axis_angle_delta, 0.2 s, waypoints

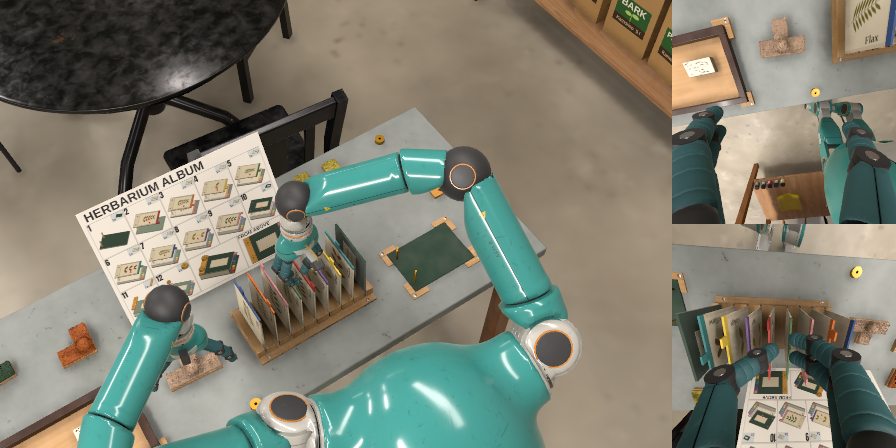R 417 116 213, -3 5 -100, -33 94 6, 10, tips 0 -14 145, 12 13 147, -12 13 147. L 271 365 243, -1 1 -100, 0 -100 -1, 126, tips 0 75 145, 12 -74 147, -12 -74 147. Base. Camera -402 269 1620, 53 -15 -83, -32 -95 -3

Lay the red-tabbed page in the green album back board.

right position: 0.4 -0.8 0.4; rotation: -0.60 -0.13 -0.79 4.4; gripper: 1.1; thumb: 0.0 0.0 0.0; index: 0.0 0.0 0.0; middle: 0.0 0.0 0.0
left position: 0.0 0.0 0.0
base: 0.0 0.0 0.0
